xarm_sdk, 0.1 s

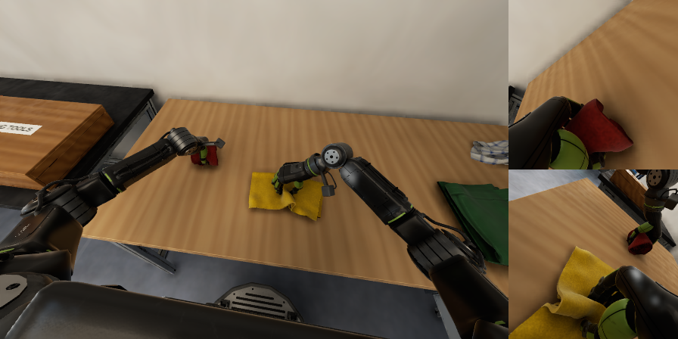R 464 -44 820, 0 3 -100, 4 100 3, 23, tips 15 28 124, 21 65 126, 4 67 126, -12 67 122, -28 69 109. L 570 276 817, 1 0 -100, -99 -17 -1, 29, tips 16 -31 122, 21 -73 125, 4 -77 125, -13 -78 122, -27 -80 109. Base. Head 9 52. Camera 97 13 1390, 61 9 -78, 15 -99 0
right.set_servo_cartesian([463.8, -43.8, 819.7, 178.5, 0.2, 177.8])
right.set_gripper_position(204)
right.move_thumb(14.9, 28.2, 124.1)
right.move_index(20.8, 65.4, 125.6)
right.move_middle(3.8, 67.0, 125.6)
right.move_ring(-12.5, 66.7, 121.9)
right.move_little(-27.7, 69.1, 109.0)
left.set_servo_cartesian([570.0, 276.0, 817.5, -179.4, 0.1, -80.5])
left.set_gripper_position(256)
left.move_thumb(16.3, -31.2, 122.0)
left.move_index(20.9, -72.9, 124.6)
left.move_middle(4.0, -77.5, 124.7)
left.move_ring(-12.5, -78.4, 122.0)
left.move_little(-27.4, -80.2, 109.1)
base.move(0.0, 0.0, 0.0)
head.move(8.5, 51.5)

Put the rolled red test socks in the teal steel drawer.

right.set_servo_cartesian([463.5, -45.0, 816.4, 178.6, 0.0, 177.7])
right.set_gripper_position(122)
right.move_thumb(15.9, 37.2, 122.1)
right.move_index(20.8, 61.4, 124.5)
right.move_middle(3.8, 64.0, 124.6)
right.move_ring(-12.5, 61.1, 121.9)
right.move_little(-27.6, 63.2, 109.0)
left.set_servo_cartesian([570.2, 275.9, 817.4, -179.4, 0.1, -80.5])
left.set_gripper_position(215)
left.move_thumb(15.3, -30.2, 123.0)
left.move_index(20.9, -68.5, 124.1)
left.move_middle(4.0, -71.5, 124.7)
left.move_ring(-12.5, -69.4, 122.1)
left.move_little(-27.4, -71.2, 109.1)
base.move(-0.1, -0.1, 0.0)
